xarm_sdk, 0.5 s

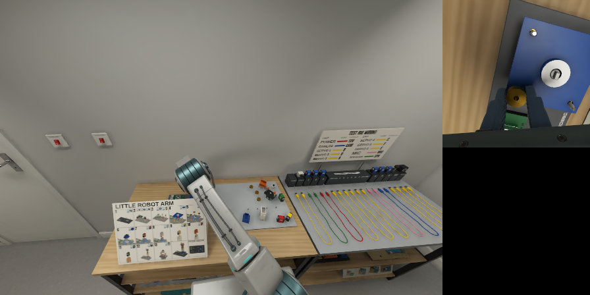R 648 251 71, 0 0 -100, -97 -24 0, 23. Base. Camera 11 140 858, 81 -10 -57, -12 -99 0
arm.set_servo_cartesian([647.7, 250.6, 70.8, -180.0, 0.1, -76.0])
arm.set_gripper_position(179)
base.move(0.0, 0.0, 0.0)

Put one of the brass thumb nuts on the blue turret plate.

arm.set_servo_cartesian([647.4, 249.8, 69.6, -180.0, 0.2, -139.7])
arm.set_gripper_position(0)
